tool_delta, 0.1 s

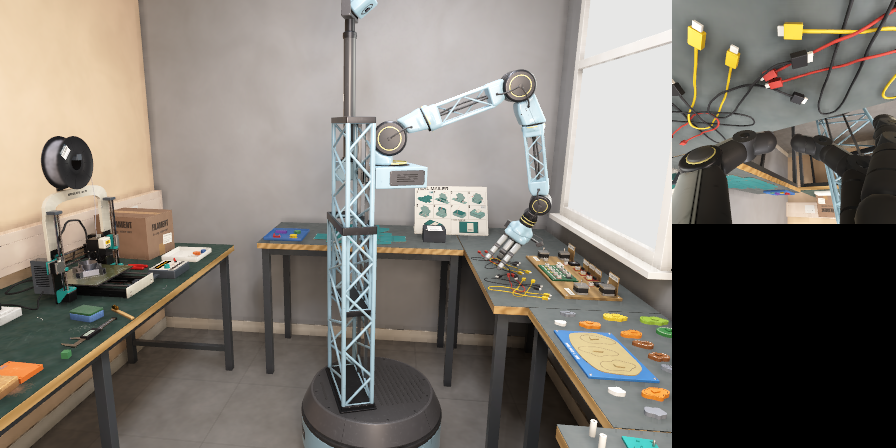R 699 551 1868, -38 88 29, -60 0 -80, 16, tips 0 -21 159, 30 116 164, 0 18 160, -30 117 164. Base. Camera 635, 0 21 98, 100 0 0

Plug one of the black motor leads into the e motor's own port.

R501505499520499517507t500496499i500508493m500504500r500508493 B500500500
